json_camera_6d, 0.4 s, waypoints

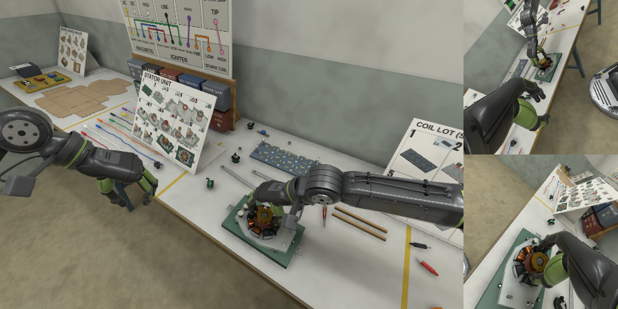R 91 170 578, 0 75 66, -78 -42 47, 51, tips 15 14 124, 24 80 125, 7 80 125, -10 40 64, -22 39 57. L -215 100 456, -1 76 66, -96 17 -21, 33, tips 15 -23 124, 24 -70 125, 6 -71 125, -10 -40 66, -22 -39 59. Base. Head 6 41. Camera 1381, 0 -75 -66
{"right": {"position": [0.091, 0.170, 0.578], "rotation": [-0.627, 0.512, -0.587, -0.779, -0.415, 0.470], "gripper": 0.051, "thumb": [0.015, 0.014, 0.124], "index": [0.024, 0.080, 0.125], "middle": [0.007, 0.080, 0.125], "ring": [-0.010, 0.040, 0.064], "little": [-0.022, 0.039, 0.057]}, "left": {"position": [-0.215, 0.100, 0.456], "rotation": [0.264, 0.634, -0.727, -0.964, 0.167, -0.205], "gripper": 0.033, "thumb": [0.015, -0.023, 0.124], "index": [0.024, -0.070, 0.125], "middle": [0.006, -0.071, 0.125], "ring": [-0.010, -0.040, 0.066], "little": [-0.022, -0.039, 0.059]}, "base": [0.000, 0.000, 0.000], "head": [0.099, 0.719]}

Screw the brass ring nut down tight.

{"right": {"position": [0.091, 0.169, 0.579], "rotation": [-0.105, 0.666, -0.739, -0.995, -0.070, 0.078], "gripper": 0.050, "thumb": [0.014, 0.014, 0.124], "index": [0.024, 0.080, 0.125], "middle": [0.007, 0.079, 0.126], "ring": [-0.010, 0.041, 0.065], "little": [-0.021, 0.039, 0.059]}, "left": {"position": [-0.215, 0.100, 0.456], "rotation": [0.256, 0.636, -0.728, -0.967, 0.166, -0.195], "gripper": 0.033, "thumb": [0.015, -0.022, 0.124], "index": [0.024, -0.070, 0.125], "middle": [0.006, -0.071, 0.125], "ring": [-0.010, -0.040, 0.065], "little": [-0.021, -0.039, 0.058]}, "base": [0.000, 0.000, 0.000], "head": [0.101, 0.718]}
